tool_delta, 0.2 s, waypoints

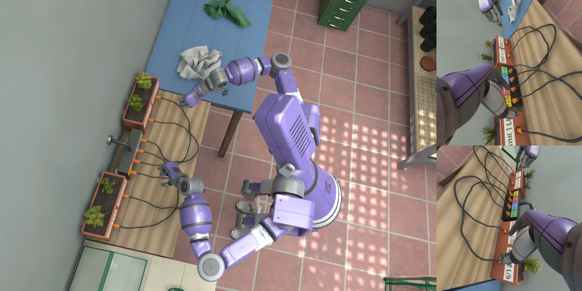R 25 1384 781, -48 82 32, -56 0 -83, 32, tips 15 14 124, 15 79 125, 6 43 75, -10 40 66. L -53 1386 412, -56 82 -10, 18 0 -98, 32, tips 15 -14 124, 15 -79 126, 7 -43 74, -10 -40 66. Base. Camera 1541, 12 92 38, 99 -13 0

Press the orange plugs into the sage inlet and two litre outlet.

done
